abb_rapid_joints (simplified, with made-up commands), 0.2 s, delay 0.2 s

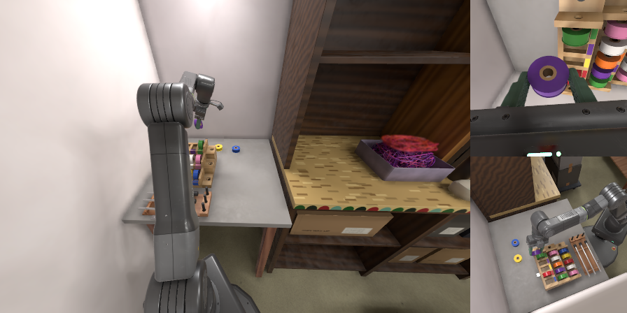R joints 29 43 42 17 77 92, 666 -331 253, 41 11 -91, -78 55 -28, 55. Torso joints 469. Base. Camera -96 -50 619, 66 -45 -60, -56 -83 0
MoveAbsJ [28.8,42.8,42.0,17.2,77.2,92.5], v10, fine, tool0;
g_MoveTo 55.3;
Set_torso [468.9];
Set_base [0.0,0.0,0.0];

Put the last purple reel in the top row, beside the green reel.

MoveAbsJ [30.7,47.7,42.9,30.6,83.0,92.2], v300, fine, tool0;
g_MoveTo 50.5;
Set_base [-0.1,0.0,0.0];
